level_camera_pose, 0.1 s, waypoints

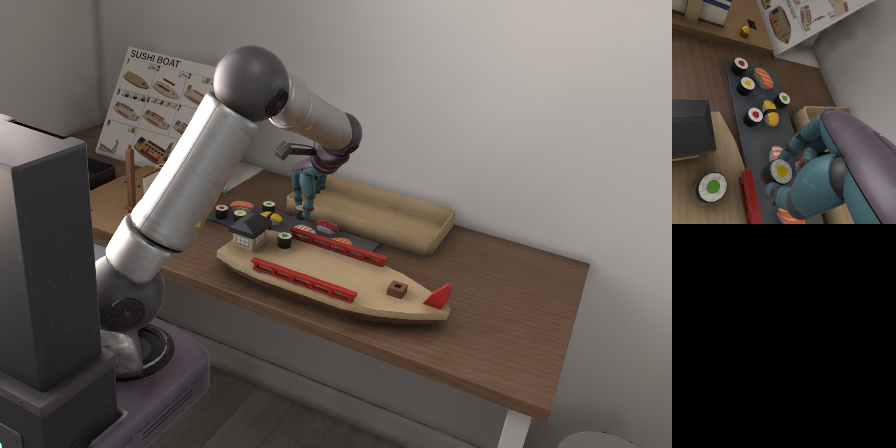R -8 610 1243, 0 100 0, -40 0 92, 12, tips 15 28 125, 15 66 126, 6 44 69, -10 41 61, -22 40 56. Base. Camera 721, 5 46 89, 100 -10 0
R498653561500600500460500592012t500500500i500500500m500500500r500500500l500500500 B500500500

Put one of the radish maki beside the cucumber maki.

R499655546500600499473501596000t500504499i500496499
